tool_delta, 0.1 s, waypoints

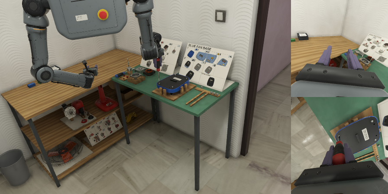R 14 707 1645, 0 100 0, 90 0 43, 30. L -465 662 1622, -6 6 100, 100 0 6, 50. Base. Camera 933, -6 51 86, 99 11 0

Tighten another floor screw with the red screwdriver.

R500499504500500528470 L500499499499500500500 B500500500
